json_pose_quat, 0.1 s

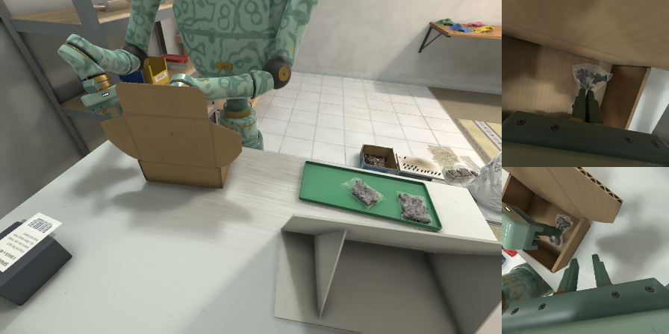R 422 -222 931, 14 35 -93, 76 -64 -13, 26. L 415 -92 847, 19 -24 -95, 9 -96 26, 3. Base. Camera 903 255 1297, -73 -15 -66, -22 98 1
{"right": {"position": [0.422, -0.222, 0.931], "rotation": [0.133, -0.895, -0.404, -0.138], "gripper": 0.026}, "left": {"position": [0.415, -0.092, 0.847], "rotation": [0.124, 0.986, 0.055, 0.092], "gripper": 0.003}, "base": [0.000, 0.000, 0.000]}

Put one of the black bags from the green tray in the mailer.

{"left": {"position": [0.415, -0.091, 0.834], "rotation": [0.127, 0.987, 0.056, 0.084], "gripper": 0.004}}
